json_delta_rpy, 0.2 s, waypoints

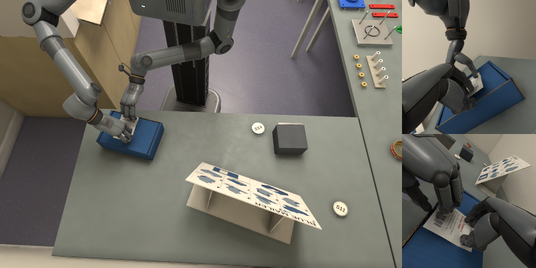R 498 -108 91, -4 -2 -100, 12 99 -2, 28, tips 17 24 123, 26 69 124, 6 68 124, -15 71 121. L 409 -107 98, 38 0 -92, -92 0 -38, 16, tips 16 -31 123, 25 -63 124, 6 -63 125, -14 -63 121. Base. Camera 826 331 1020, -40 -12 -91, -26 97 -1

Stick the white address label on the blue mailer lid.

{"right": {"position": {"x": -1.8, "y": -4.4, "z": -15.1}, "rotation": {"roll": -1.2, "pitch": 1.4, "yaw": -0.1}, "grip": 0.39, "thumb": {"thumb_x": 0.3, "thumb_y": -0.1, "thumb_z": 0.0}, "index": {"index_x": 0.0, "index_y": 1.5, "index_z": 0.3}, "middle": {"middle_x": 0.0, "middle_y": 18.1, "middle_z": 5.4}, "ring": {"ring_x": -0.5, "ring_y": 0.1, "ring_z": 0.1}}, "left": {"position": {"x": 2.8, "y": -0.3, "z": -0.9}, "rotation": {"roll": 0.0, "pitch": 0.1, "yaw": 0.0}, "grip": 0.17, "thumb": {"thumb_x": 0.8, "thumb_y": 0.7, "thumb_z": -0.3}, "index": {"index_x": 0.4, "index_y": 0.0, "index_z": 0.0}, "ring": {"ring_x": 0.3, "ring_y": 0.0, "ring_z": 0.0}}}
